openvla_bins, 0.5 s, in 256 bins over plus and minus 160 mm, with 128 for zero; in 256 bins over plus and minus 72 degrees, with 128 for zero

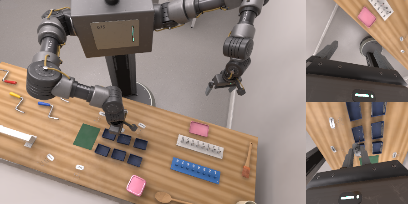R -165 135 982, -5 44 90, -23 87 -44, 22. L 319 -52 950, -6 45 89, -98 12 -12, 110. Base. Camera 1100, 6 -45 -89

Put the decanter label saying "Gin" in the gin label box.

127 151 170 128 128 128 39 128 128 128 128 128 128 255 128 128 128
